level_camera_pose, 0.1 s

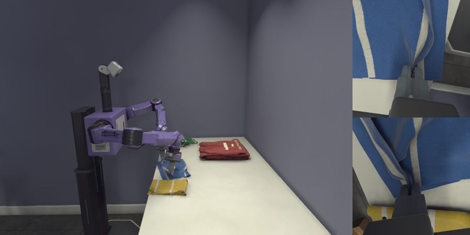R -54 610 1308, -19 98 1, 98 19 -2, 3. L -117 627 1551, 0 100 0, -100 0 2, 3. Base. Camera 1456, -1 21 98, 100 3 0
R486653577481598501598519498003 L471657638500600500400500502003 B500500500

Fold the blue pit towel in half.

R489645576490599500599510498000 L476649638500600500400500502005
